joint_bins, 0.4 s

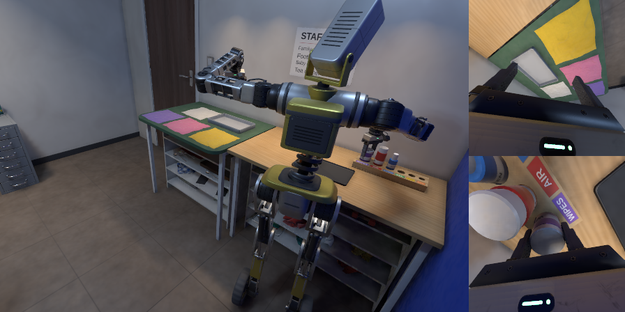R joints 67 38 -77 64 75 -81 -22, 543 -285 880, 0 0 -100, -74 67 0, 56. L joints 85 86 -63 97 -99 98 -143, 409 520 1143, 27 15 -95, -50 87 0, 110. Torso joints 475. Base. Camera -879 -68 1451, 81 35 -47, 42 -90 6

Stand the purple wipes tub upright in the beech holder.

128 128 128 128 128 128 128 171 128 128 128 128 128 128 128 255 128 128 128 128
